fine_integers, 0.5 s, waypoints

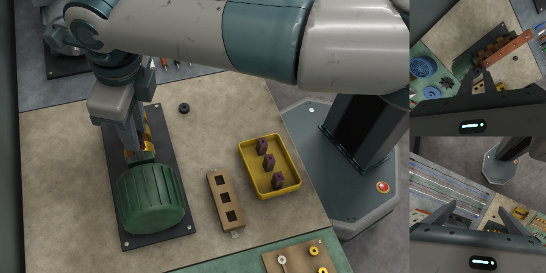R 323 -301 399, 0 0 -100, 0 100 0, 128. L 714 18 194, 0 0 -100, -69 -73 0, 25. Camera 809 380 763, -29 -45 -85, -85 52 2
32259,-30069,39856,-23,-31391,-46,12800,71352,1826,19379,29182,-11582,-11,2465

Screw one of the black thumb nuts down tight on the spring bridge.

32253,-30058,39862,-22,-31402,-29,12800,71365,1799,19368,17284,-26254,-86,0
